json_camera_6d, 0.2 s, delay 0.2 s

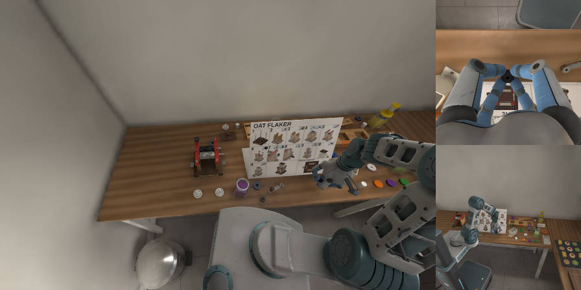R 476 166 720, 1 57 82, -76 -53 38, 18, tips 0 -20 156, 18 0 156, 0 18 156, -20 0 156. Base. Head 10 55. Camera 767, 0 -57 -82
{"arm": {"position": [0.476, 0.166, 0.720], "rotation": [-0.648, 0.628, -0.430, -0.761, -0.528, 0.377], "gripper": 0.018, "thumb": [0.000, -0.020, 0.156], "index": [0.018, 0.000, 0.156], "middle": [0.000, 0.018, 0.156], "ring": [-0.020, 0.000, 0.156]}, "base": [0.000, 0.000, 0.000], "head": [0.175, 0.961]}

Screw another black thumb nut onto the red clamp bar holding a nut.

{"arm": {"position": [0.391, 0.144, 0.707], "rotation": [-0.382, 0.757, -0.530, -0.924, -0.307, 0.226], "gripper": 0.004, "thumb": [0.000, -0.009, 0.151], "index": [-0.001, 0.000, 0.147], "middle": [0.000, -0.001, 0.146], "ring": [-0.002, 0.000, 0.147]}, "base": [0.000, 0.000, 0.000], "head": [0.176, 0.961]}
